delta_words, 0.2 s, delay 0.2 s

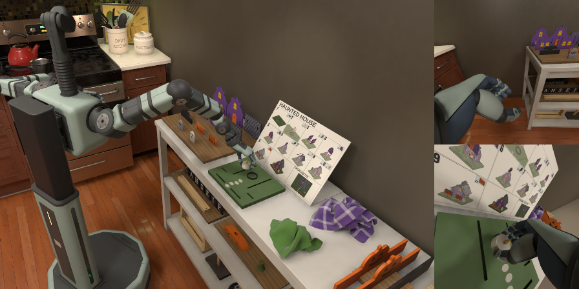R 149 872 1210, 5 100 3, 95 -4 -32, 31, tips 12 22 105, 20 66 107, 2 66 106, -10 70 102. L -635 863 1715, 57 72 -40, -57 0 -82, 33, tips 13 -16 104, 18 -62 105, 3 -63 105, -10 -63 102. Base. Camera 943, 2 54 84, 100 -3 0

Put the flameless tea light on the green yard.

R right 33 down 13 near 28 tipaway 0 close 15t500509498i499496500m500496500r500500500 L right 0 open 1t500500500m500501500r500500500 B500500500
